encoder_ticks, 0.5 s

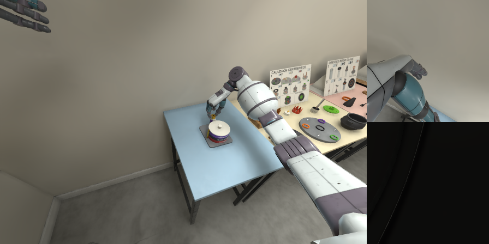R joints 62 32 -27 71 81 -101 -78, 748 -280 969, 0 0 -100, -14 99 0, 9, tips 17 39 154, 25 82 155, 8 55 87. L joints 75 61 -16 117 75 -86 108, 657 308 1469, 40 -79 -46, -76 -57 32, 119, tips 21 14 152, 30 -130 154, 6 -130 154. Torso joints 535. Base. Camera 152 -11 1516, 71 -10 -70, -13 -99 0
2751,2413,1744,2856,2964,896,1166,9,17,39,154,25,82,155,8,55,87,2897,2741,1863,3378,2896,1065,3276,119,21,14,152,30,-130,154,6,-130,154,535,0,0,2048

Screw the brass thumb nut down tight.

2750,2413,1744,2857,2964,896,1167,17,14,35,153,29,87,155,8,55,87,2897,2741,1863,3377,2896,1065,3276,119,21,13,152,30,-130,154,6,-130,154,535,0,0,2048
